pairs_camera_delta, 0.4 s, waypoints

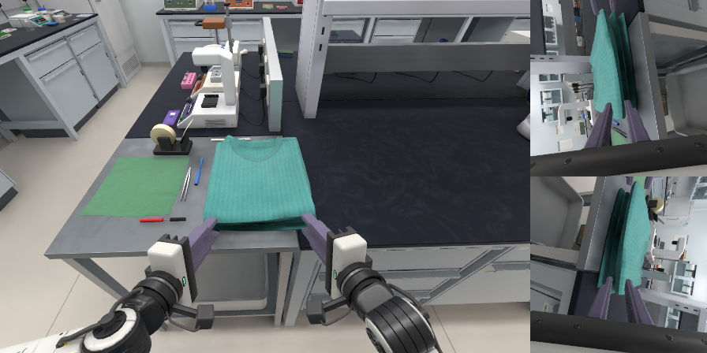R 99 111 529, -28 -33 90, -7 -93 -36, 26. L -121 119 521, 23 -35 91, 2 94 35, 26. Base. Head 0 45. Camera 1375, 0 -71 -70

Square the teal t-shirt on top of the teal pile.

R: position x=+127 y=-48 z=-28 rotation rx=-9.6 ry=-16.7 rz=-5.4 | L: position x=-127 y=-47 z=-29 rotation rx=-8.9 ry=+16.9 rz=+5.2
